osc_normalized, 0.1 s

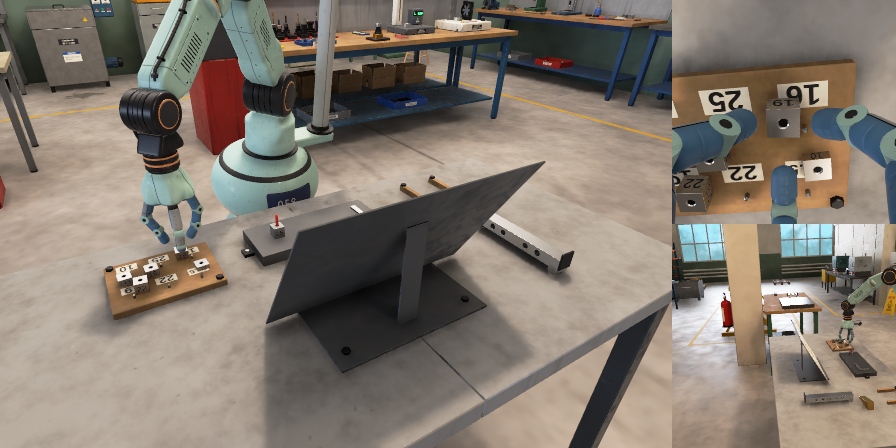R 307 -388 940, 0 0 -100, 64 77 0, 40, tips 0 -28 146, 24 14 147, -24 14 146. Base. Camera 1085 -549 1400, -71 49 -50, 57 82 0

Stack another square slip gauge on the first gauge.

[-0.002, -0.001, -0.048, 0.000, 0.000, 0.000, 0.44, 0.000, 0.000, 0.000, 0.000, 0.000, 0.000, 0.000, 0.000, 0.000, 0.000, 0.000, 0.000]
